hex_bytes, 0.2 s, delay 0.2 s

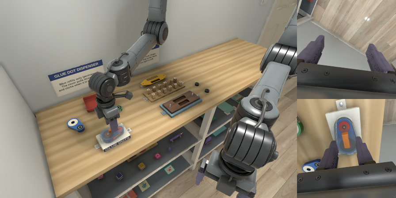R -157 545 459, 0 100 0, 57 0 -82, 40. L 183 482 184, 0 100 0, 86 0 -50, 94. Base. Camera 635, -1 66 75, 100 1 0

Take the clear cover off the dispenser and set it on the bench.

801806836800800800926800800800800800800000800800800
